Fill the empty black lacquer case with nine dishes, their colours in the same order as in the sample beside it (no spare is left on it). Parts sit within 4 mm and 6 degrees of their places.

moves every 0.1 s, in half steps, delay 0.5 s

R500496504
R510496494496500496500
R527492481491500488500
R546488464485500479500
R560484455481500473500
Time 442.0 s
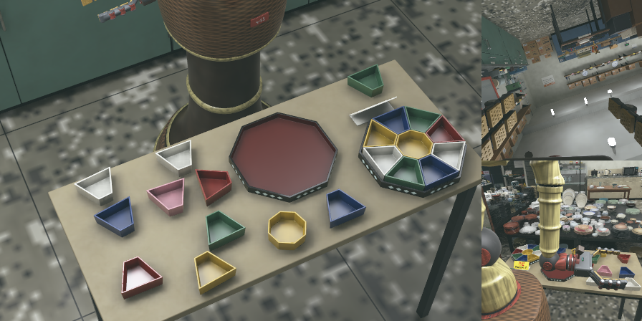C552 R412824622414508450547474416132e471714656

R571484445479502467500
R579482437478504461500
R587480428476504455500
R593478424476504451500
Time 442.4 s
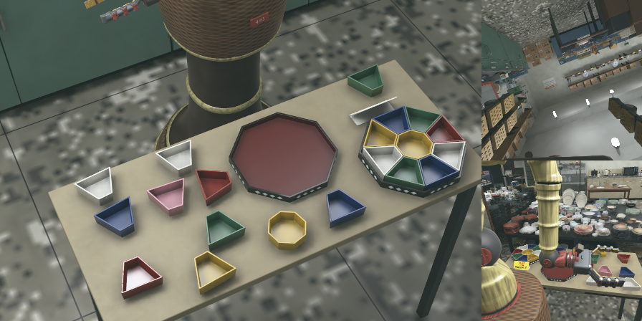C552 R416823618415511449544465417132e477711657

R596478422476506449500
R596478422478510447500
R594478420478512447500
R594478420480512445500
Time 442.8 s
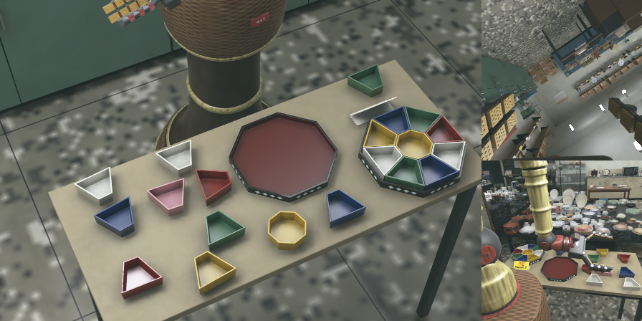C552 R432820604418525449530442424132e490701664

R594480420482514445500
R594478420484516445500
R594478422486518445500
R594478422486520445500
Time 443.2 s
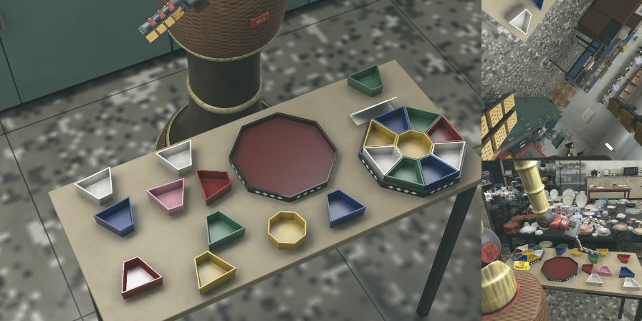C552 R452816588426544449500424435132e497693671

R592478422488522445500
R592478420490524448500
R592478420492526448500
R594478422494528450500
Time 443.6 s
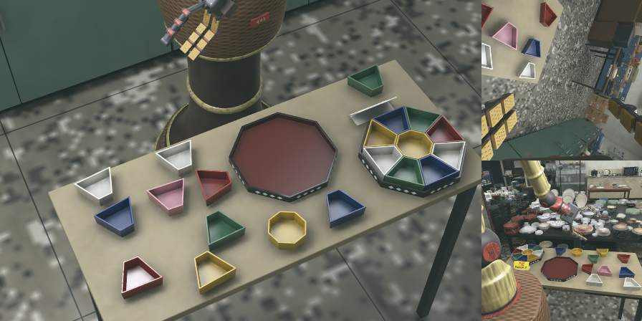C552 R471813571440564451463424447132e499689672

R592478422494528450500
R592478422496530452500
R589478424496530452500
R587480428498528456500
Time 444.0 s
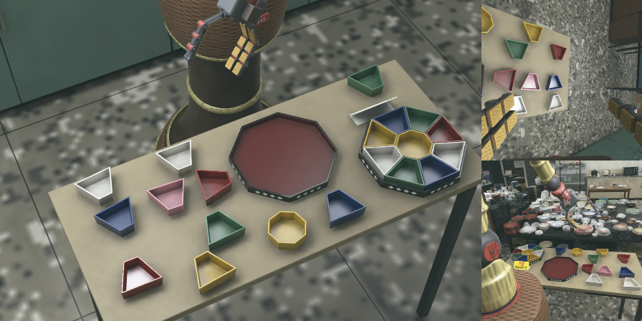C552 R491809554458579454429441462132e502688666

R577482435500526460500
R569482443500524464500
R556486452499520468500
R544488462501516474500
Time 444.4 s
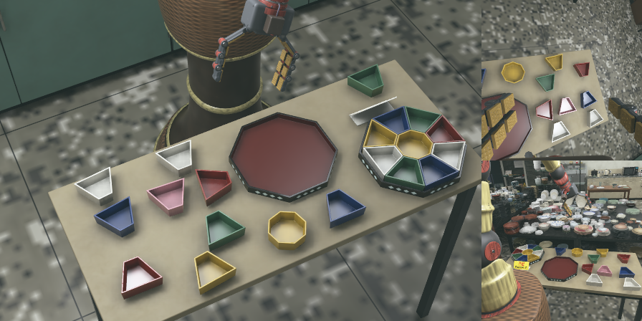C552 R509805539475587458409464480132e504690658

R525492477501510484500
R508494490
R500498502500502498500
R498496504
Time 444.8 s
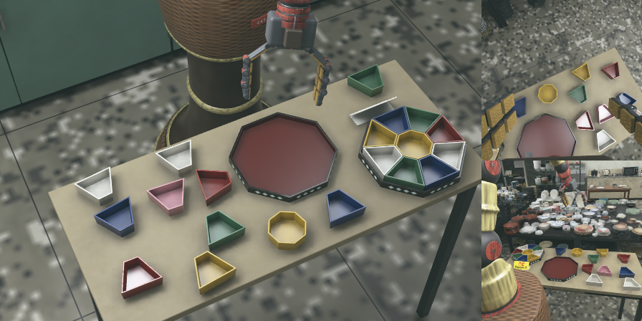C552 R526802524493592460400493500132e507695646

hold
R498500504
R500504502e505512488
R500512502e505520488
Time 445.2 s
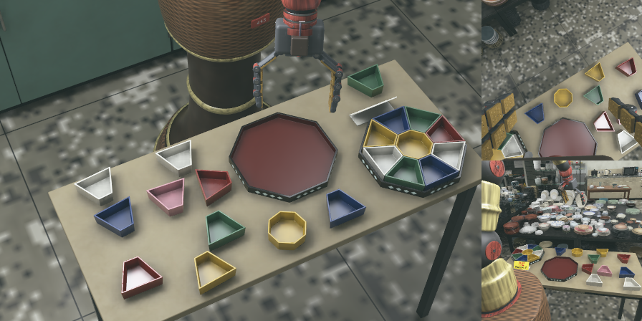C552 R530801521498592461400500505132e508697643

R500520504e504530490
R500528504e504538492
R500532504e504542490
R500538504e505544488
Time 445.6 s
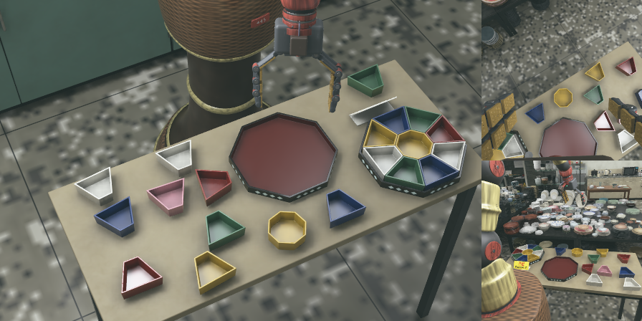C552 R530802521498592461400500505132e508697643

R500538504e505544488
R500534504e504544490
R500530504e504544490
R500532504e504544490
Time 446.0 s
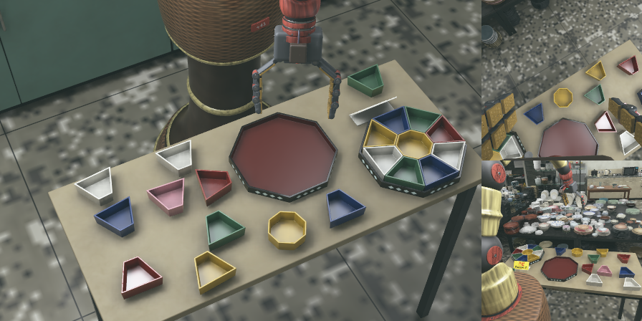C552 R530807521498592461400500505132e508701643

R500532504e504542490
R500532502e504542490
R500530502e504542490
R500532504e504542490
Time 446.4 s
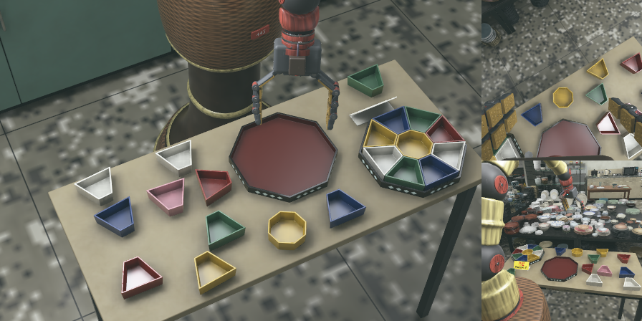C552 R530816521498592461400500505132e508711643

R502528504e504540492
R502526504e504540492
R500528502e504542490
R500530504e504542490
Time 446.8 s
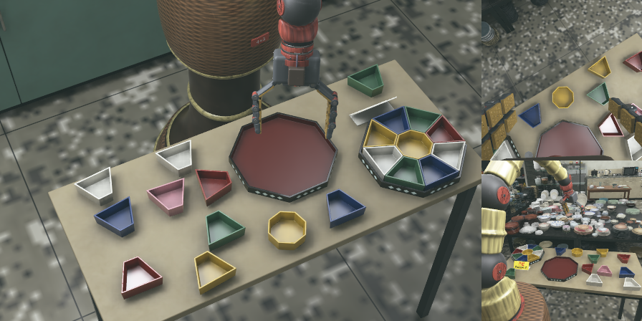C552 R530823521498592461400500505132e508716643

R500530504e504542490
R500532502e504542490
R500532502e504542490
R500530502e504540490
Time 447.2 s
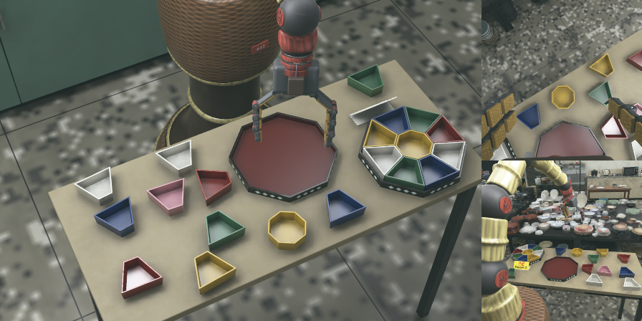C552 R530829521498592461400500505132e508723643

R500524504e504538492
R500528504e504538492
R500526504e504538492
R500528504e504538490
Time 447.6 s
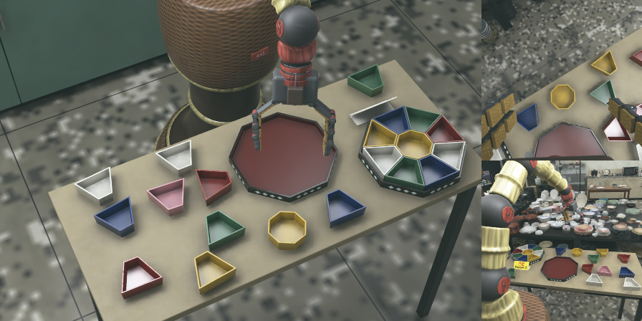C552 R530838521498592461400500505132e508732642

R502528502e504538492
R502526502e504538492
R500526502e504538492
R500526504e502538492
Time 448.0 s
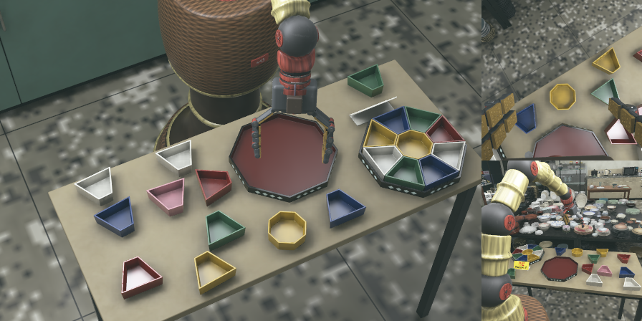C552 R530844521498592461400500505132e508739642

R500528504e502540492
R500528504e504540492
R500528502e504540492
R500532502e504540490
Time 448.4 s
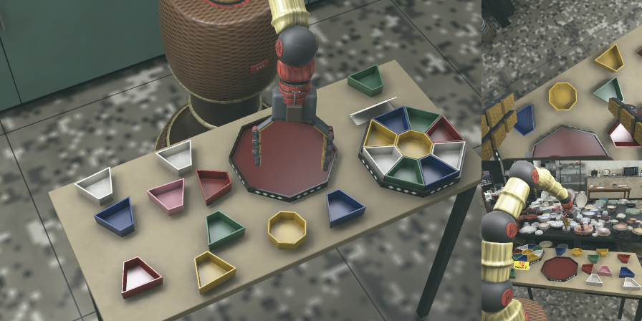C552 R530850521498592461400500505132e508743642

R500528502e504538492
R500526504e502538494
R500526504e502540492
R500532504e504542490
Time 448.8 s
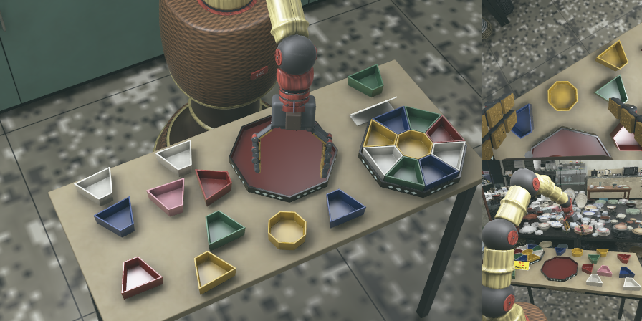C552 R530857521498592461400500505132e508752643

R502530502e504540490
R502530502e504540490
R500530502e502540492
R500530502e502540492
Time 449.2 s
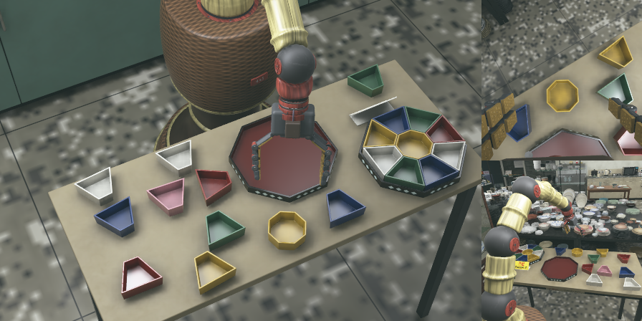C552 R530863521498592461400500505132e508757643

R500528502e502538492
R500524502e502536492
R500526504e502536492
R500526504e502536492
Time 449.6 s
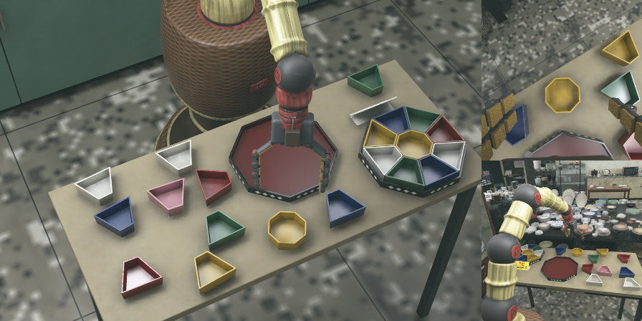C552 R530871521498592461400500505132e508765642

R500526504e504536492
R500524502e502536492
R500526502e502538492
R500528502e502540492
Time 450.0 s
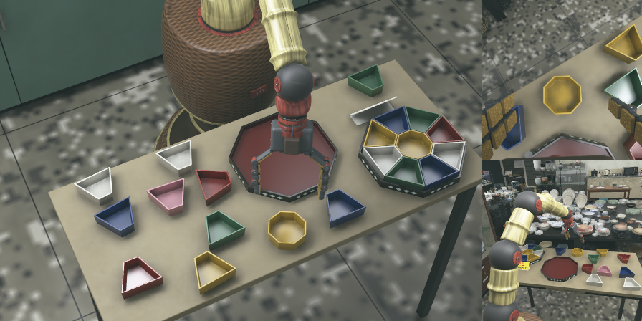C552 R530877521498592461400500505132e508772642

R500530502e504540492
R500526502e504538492
R502518502e502536496
R502510504e502528496
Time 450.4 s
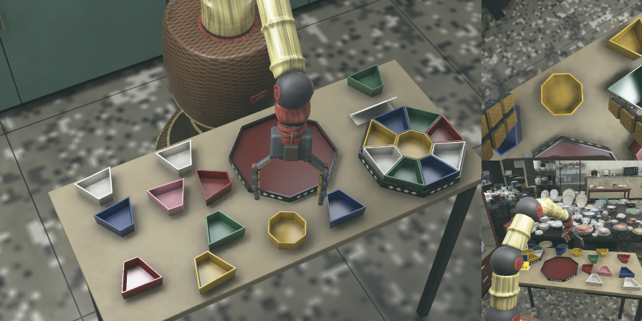C552 R530883521498592461400500505132e508776642

Re502518494
R500498502
hold
hold
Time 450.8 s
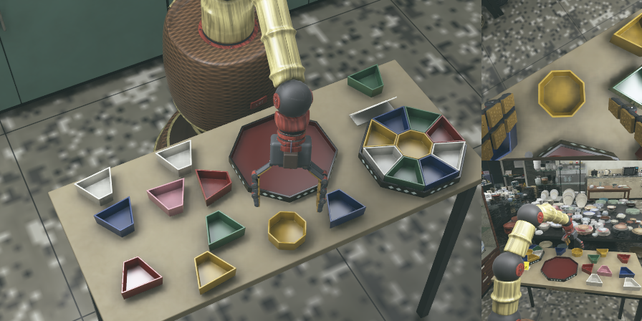C552 R530889521498592461400500505132e508783642

hold
R500496504500500500477
R500500502
R500504500
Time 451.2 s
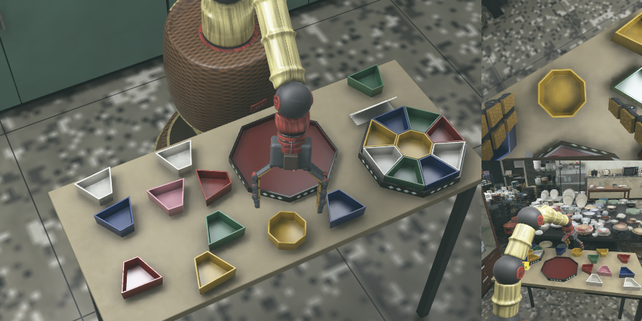C552 R530890521498592461400500505132e508786643

R500508498
R500508498
R500508498
R500508500
R500508500
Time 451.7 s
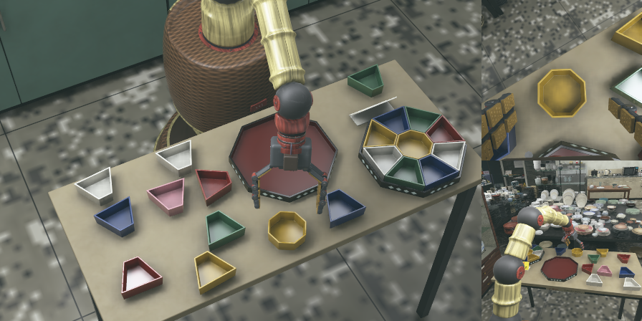C552 R530891521498592461400500505128e508787642

R500508500
R500508498
R500508498
R498508498
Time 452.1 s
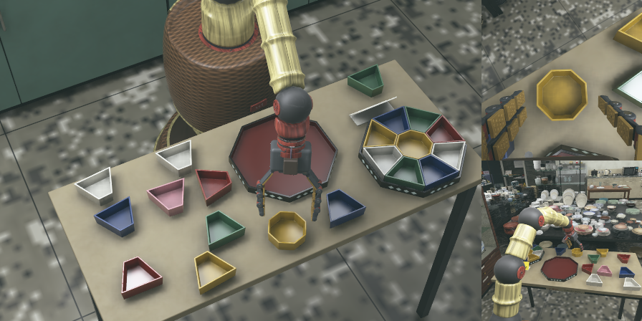C552 R530893520498592461400500505109e508788641

R498508500
R500508500
R500508498
R500506498
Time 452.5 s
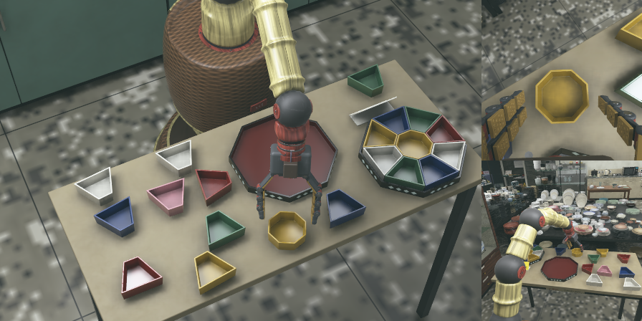C552 R530895519498592461400500505109e508788640

R500506498
R500508498
R500508498
R500508498
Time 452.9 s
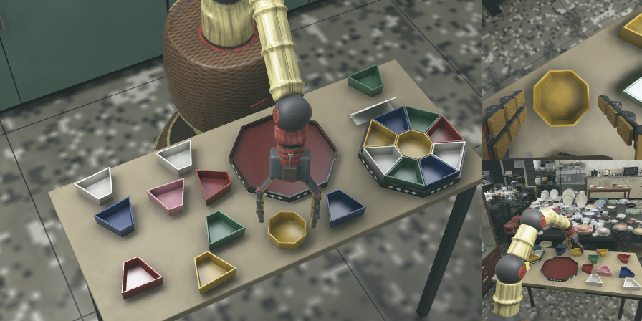C552 R530898518498592461400500505109e508790639

R500506498
R500506498
R500506498
R500504500
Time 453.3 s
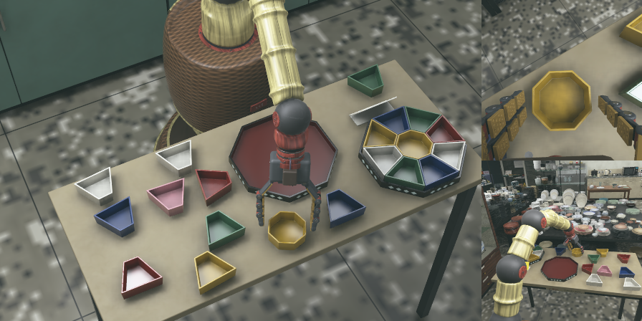C552 R529900517498592461400500505109e509791638

hold
hold
R500496504498500500470
hold
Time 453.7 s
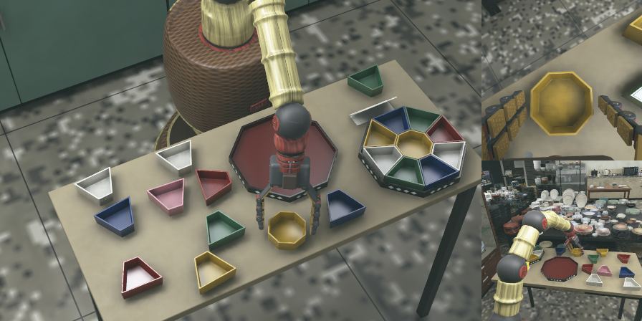C552 R529902516498592461400500505109e509792636

hold
hold
hold
hold
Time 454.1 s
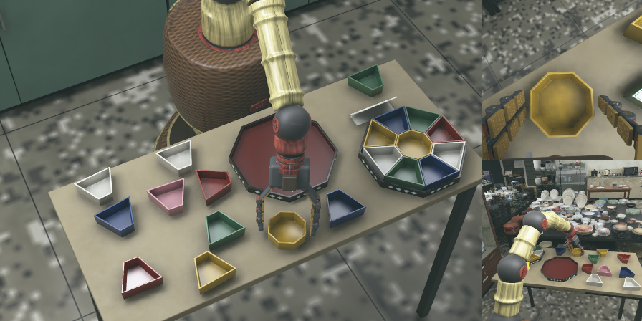C552 R529903516498592461400500505109e509793636

hold
hold
hold
hold
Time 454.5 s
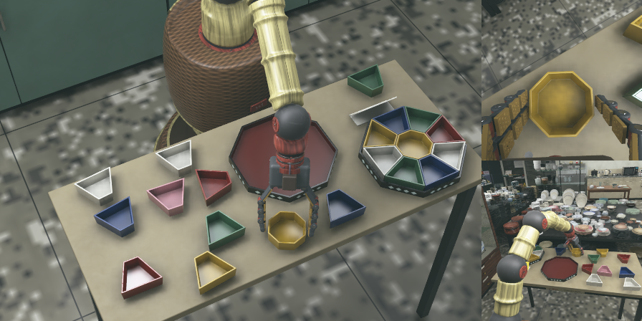C552 R529903516498592461400500505093e509792636

hold
hold
hold
hold
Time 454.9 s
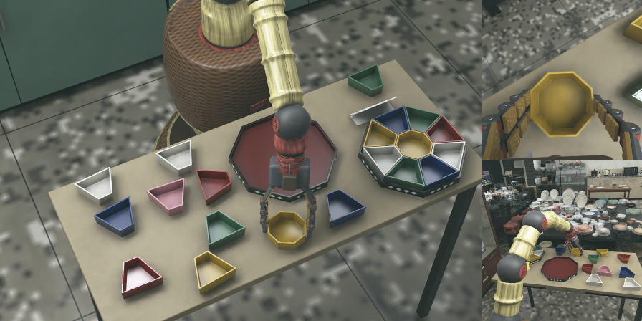C552 R529903516498592461400500505090e509792636

R502494504
R502492504
hold
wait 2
R500472502
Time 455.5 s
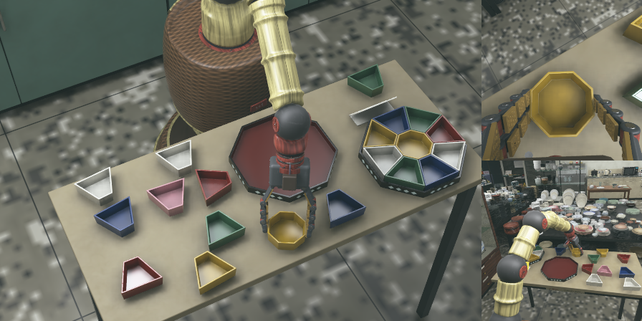C552 R529903516498592461400500505089e509792636

R500450504
R499432512
R499434528500498500500
R499444558500488500500
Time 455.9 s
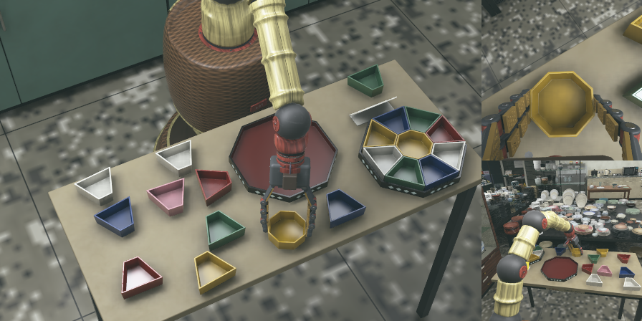C552 R530903517498592461400500505089e509792636

R498454592500478500500
R497472618500468500500
R496482628500464500500
R496494630502462500500
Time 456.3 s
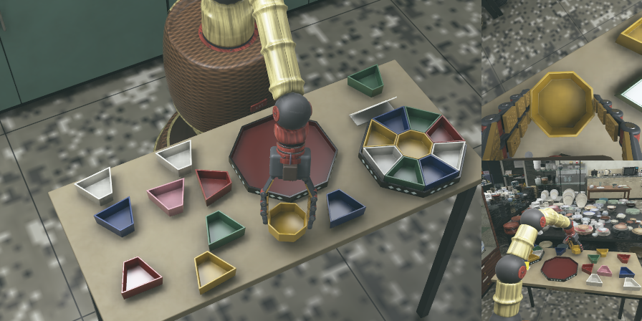C552 R529894518498592461400500505089e508789639

R496500630502462500500
R496508628502464500500
R494514624502466500500
R496522600502476500500
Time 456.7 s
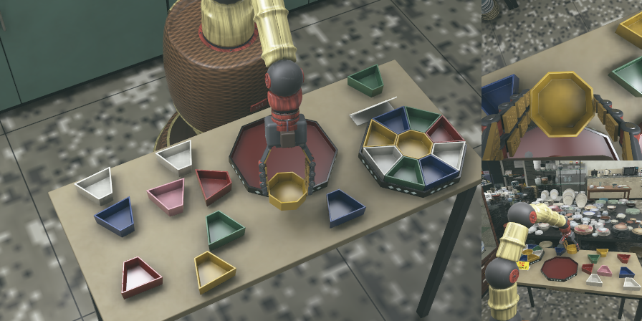C552 R529886540507591460401500485089e503776660

R497530570502486500500
R500534536
R499530512
R498516502
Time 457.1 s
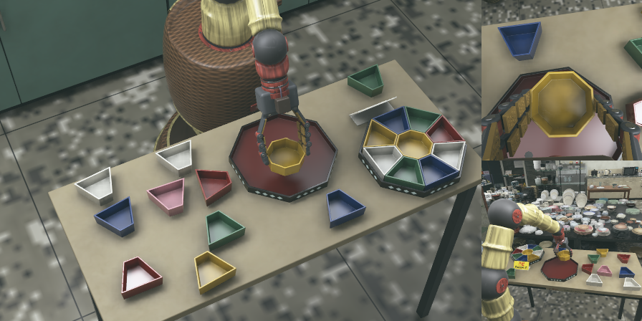C552 R529887563515591462407500463089e499770675

R498504502
hold
hold
hold
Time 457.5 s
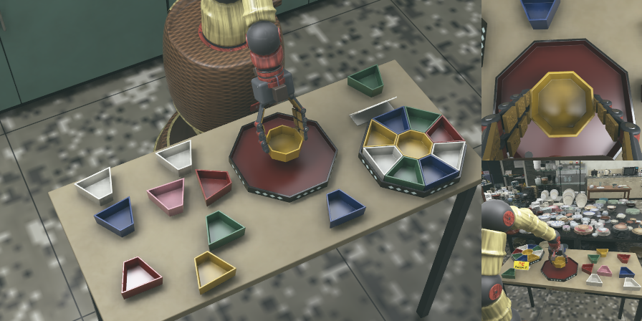C552 R529893575519591464411500455089e497769684

R500502502
R500506502500498500500
R500508502
R498506500
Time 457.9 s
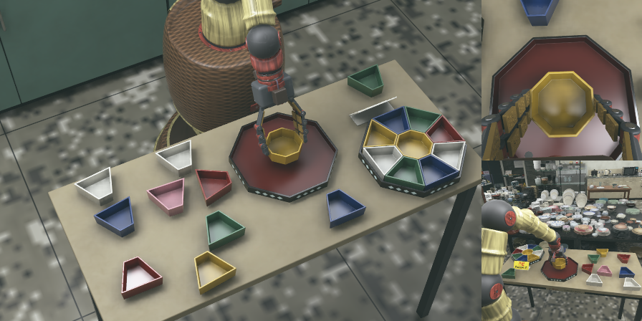C552 R529895575519592465411501455089e497770683

R498506502500500502500
R498506502
R500506502
R500506502
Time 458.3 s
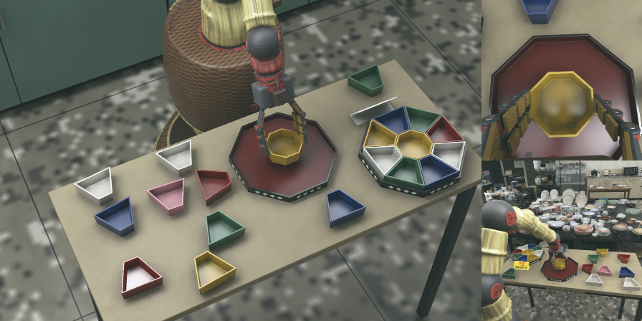C552 R529896575519592465411501454089e498770682

R500506502
R498508502
R498508502
R498508502500500500519
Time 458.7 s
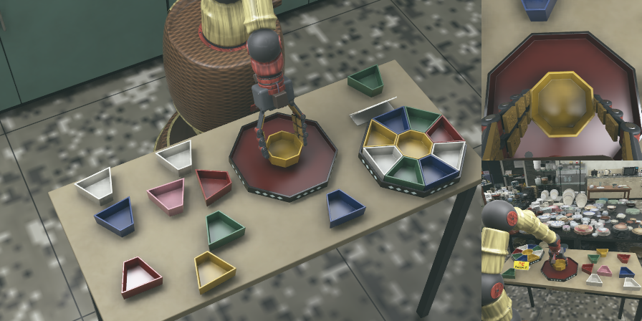C552 R529898575518592465411500454089e498770681

hold
hold
hold
hold
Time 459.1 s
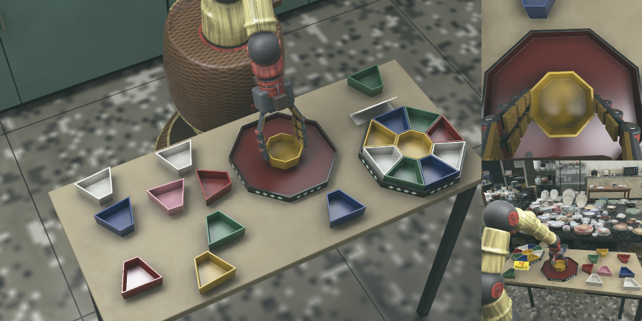C552 R529900575518592465411500454089e498771680

hold
hold
hold
hold
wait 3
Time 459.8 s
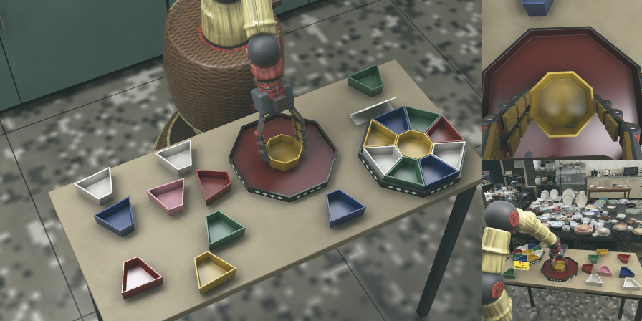C552 R529901575518592465411500454089e498771679

hold
hold
hold
hold
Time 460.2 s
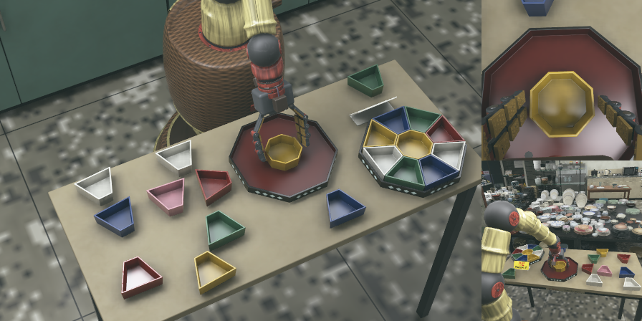C552 R529901575518592465411500454108e498771679

hold
R498498500
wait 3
R493472512
R487450519500500500460
R467438521502504502460
R445448516508508504460
R412462502516518509500
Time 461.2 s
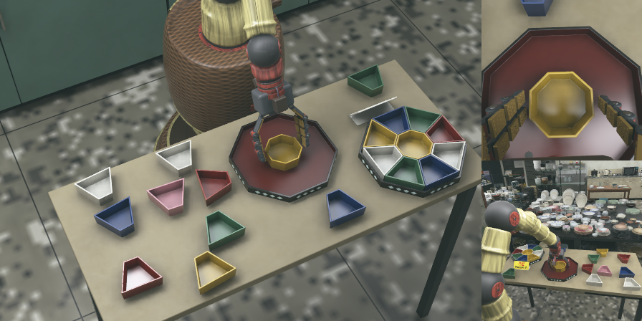C552 R529901575518592465411500454108e498771679

R384476491523526513460
R369488484527532515460
R367494482527532513460
R367500484527532513460
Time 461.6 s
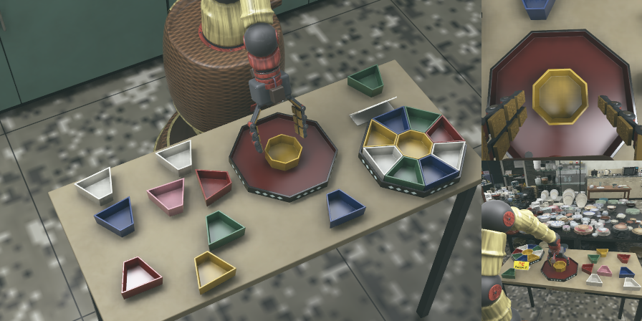C552 R526894578517592465411500455108e496769686

R369506484527532513460
R383514485524528511463
R400522488518522509500
R436522493510512504500
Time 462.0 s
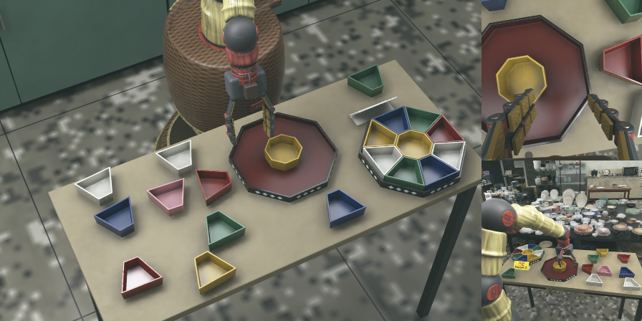C552 R502888577505598479404499471072e493768681

R470520499
R492510502
R498502502
hold
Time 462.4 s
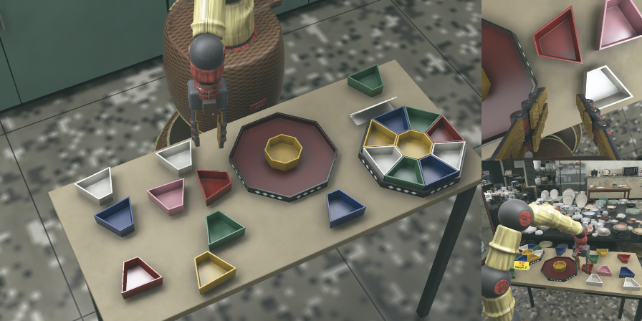C552 R479890574497600495401497489041e489771670

hold
R500500502
R500502502
R500506502500500502500
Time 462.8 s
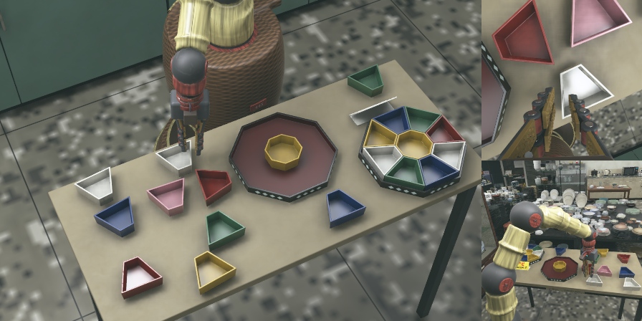C552 R470894573496600500400496494022e486774664

R500508502
R502508502
R500508504
R500508504
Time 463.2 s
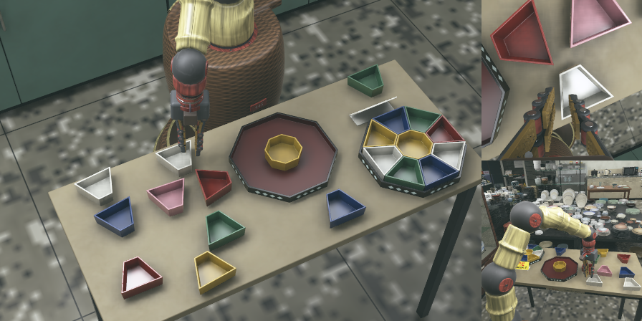C552 R470894573495600500400495494022e486774664

R500508504
R500506502
R500506502
R500508502
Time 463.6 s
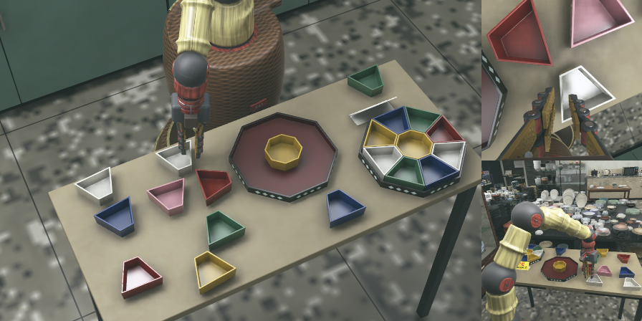C552 R470897573494600500400494494022e486774663

R500508502
R500508502
R500506502
R500504504
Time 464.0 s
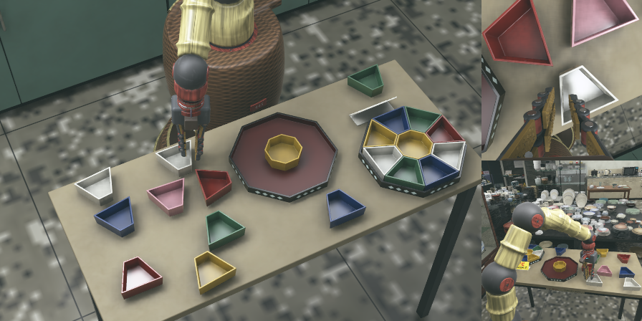C552 R470899573494600500400494494022e486775662

hold
hold
R500496502500500500478
hold
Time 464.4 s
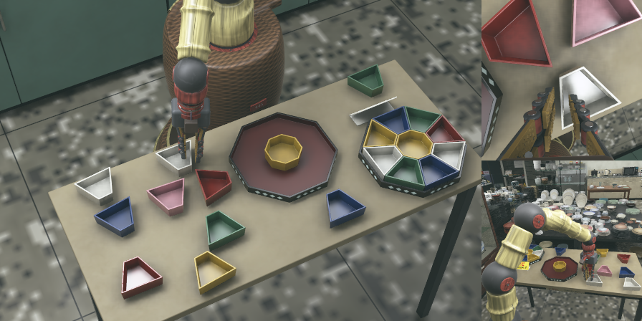C552 R470902573494600500400494494022e486776661

hold
hold
hold
hold
hold
